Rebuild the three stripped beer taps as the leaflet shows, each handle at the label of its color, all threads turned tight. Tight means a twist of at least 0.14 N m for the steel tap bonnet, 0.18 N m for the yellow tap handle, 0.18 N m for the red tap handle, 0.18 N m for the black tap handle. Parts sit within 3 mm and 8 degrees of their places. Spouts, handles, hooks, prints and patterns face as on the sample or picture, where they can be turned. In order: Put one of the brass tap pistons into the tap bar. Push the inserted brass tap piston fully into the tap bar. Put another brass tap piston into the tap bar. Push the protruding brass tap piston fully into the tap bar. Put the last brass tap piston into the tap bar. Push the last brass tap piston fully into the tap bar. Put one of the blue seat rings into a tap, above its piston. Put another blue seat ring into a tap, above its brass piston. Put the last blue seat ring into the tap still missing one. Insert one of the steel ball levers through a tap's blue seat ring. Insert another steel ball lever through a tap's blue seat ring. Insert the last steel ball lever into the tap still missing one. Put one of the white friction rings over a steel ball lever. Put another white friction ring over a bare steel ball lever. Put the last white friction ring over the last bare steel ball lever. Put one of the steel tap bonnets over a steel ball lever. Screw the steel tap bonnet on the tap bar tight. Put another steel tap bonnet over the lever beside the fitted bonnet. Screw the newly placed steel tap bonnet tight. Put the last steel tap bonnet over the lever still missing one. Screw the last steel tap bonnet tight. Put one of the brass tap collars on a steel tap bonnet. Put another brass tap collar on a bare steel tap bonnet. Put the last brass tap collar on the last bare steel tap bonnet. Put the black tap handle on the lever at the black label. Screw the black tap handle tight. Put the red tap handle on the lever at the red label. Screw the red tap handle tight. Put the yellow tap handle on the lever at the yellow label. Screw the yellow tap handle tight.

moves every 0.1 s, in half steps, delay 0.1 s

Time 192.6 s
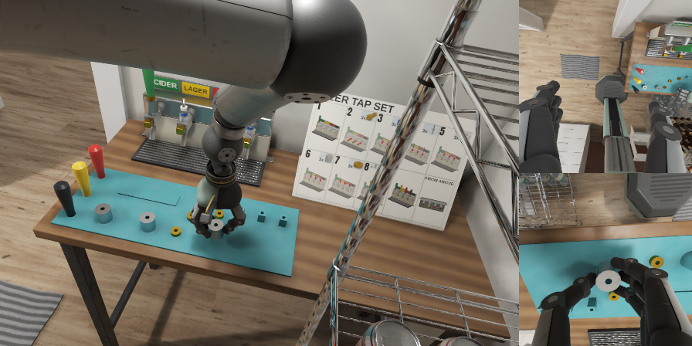C542 R496652379500600500400500509029t500479644i523516645m500526647r477516645e515529327 L357535439499600499599501483126t500576645i523426647m500426647r477426647e302454385

R506460541500464500500t500508498r500499500
R506462541500464500500m500486496
R505462539500464500500
R506462538500466500500t500507498m500487497r500500501
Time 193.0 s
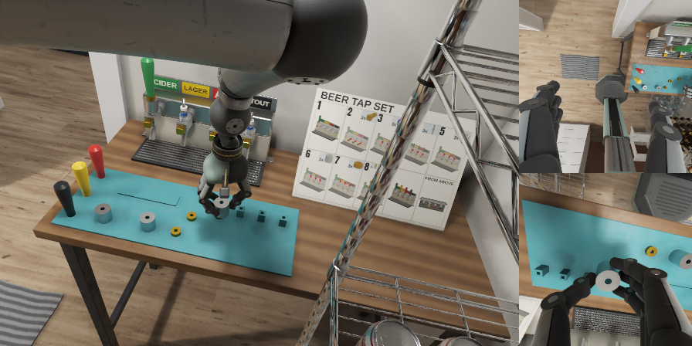C542 R498644388500600500402500482029t500479644i523515645m500526647r477516645e514527330 L357536439499600499599501483126t500576645i523426647m500426647r477426647e302454385

R506460541500466500500i500501500m500489497
R506460541500466500500t500506499i500501501r500501501e491482535
R505460542500464500500t500505499m500490498r500501500
R506460541501464498500t500504499i500501501r500502500
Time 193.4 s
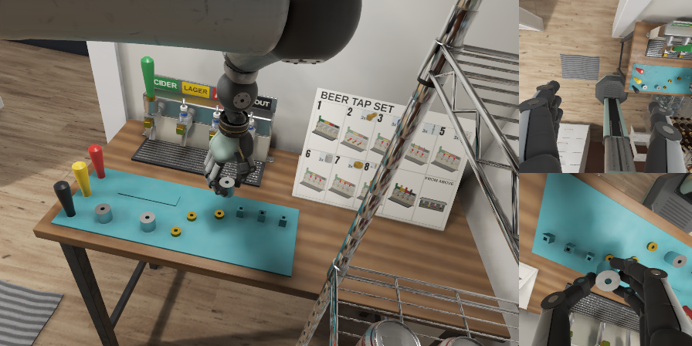C542 R500636396500600500408500460029t500479645i523516645m500526648r477516646e513524335 L357535439499600499599501483126t500576645i523426647m500426647r477426647e302454385

R506460541501464498500t500503499i500501500m500491498
R506462538500466500500i500502500r500502500
R506460541500466500500t500502500m500492498
R507462539500466500500t500503499m500491497
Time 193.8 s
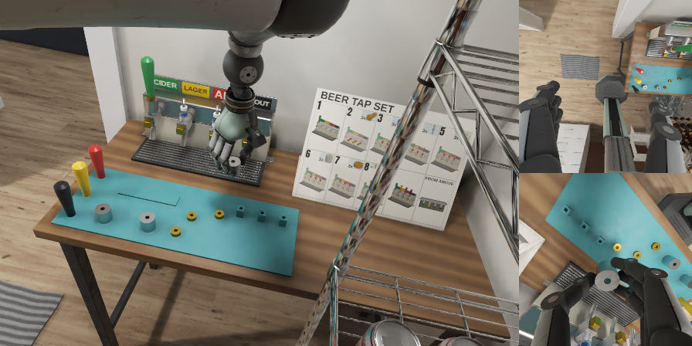C542 R502627406500600500425500434030t500477645i523517646m500525648r477518646e511520342 L357535439499600499599501483126t500576645i523426647m500426647r477426647e302454385

R506460541500464500500t500505498m500490497
R505460539501464498500t500506498i500499500
R506460538501466498500t500508498r500499500
R507460539500466500500t500509497i500498499m500489497r500498499
